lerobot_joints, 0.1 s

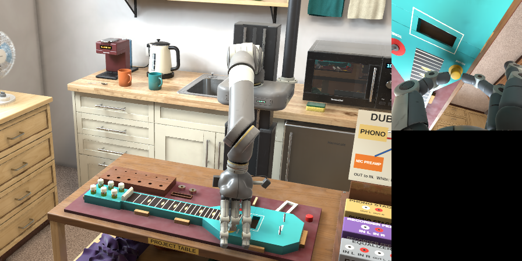R joints -10 73 8 44 -33 73 -25, 793 152 63, 5 -5 -100, 92 39 2, 23, tips 0 -26 158, 30 110 168, 0 20 160, -30 111 168. Torso joints 871. Base. Camera 1970 448 809, -88 -31 -35, -34 94 2
{"j1.pos": -9.6, "j2.pos": 73.1, "j3.pos": 8.5, "j4.pos": 44.1, "j5.pos": -33.5, "j6.pos": 73.0, "j7.pos": -25.0, "grip.pos": 15, "thumb_x.pos": 0.0, "thumb_y.pos": -25.8, "thumb_z.pos": 157.8, "index_x.pos": 30.3, "index_y.pos": 110.1, "index_z.pos": 167.9, "middle_x.pos": 0.0, "middle_y.pos": 20.1, "middle_z.pos": 159.9, "ring_x.pos": -30.3, "ring_y.pos": 110.8, "ring_z.pos": 168.4, "t1.pos": 871.1, "forward.pos": 0.0, "left.pos": 0.0, "turn_left.pos": 0.0}

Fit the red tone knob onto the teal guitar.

{"j1.pos": -10.1, "j2.pos": 70.6, "j3.pos": 8.5, "j4.pos": 47.5, "j5.pos": -33.2, "j6.pos": 72.0, "j7.pos": -23.6, "grip.pos": 20, "thumb_x.pos": 0.0, "thumb_y.pos": -28.2, "thumb_z.pos": 157.7, "index_x.pos": 30.3, "index_y.pos": 120.1, "index_z.pos": 159.9, "middle_x.pos": 0.0, "middle_y.pos": 25.5, "middle_z.pos": 159.9, "ring_x.pos": -30.3, "ring_y.pos": 118.0, "ring_z.pos": 163.3, "t1.pos": 871.2, "forward.pos": 0.1, "left.pos": 0.0, "turn_left.pos": 0.0}
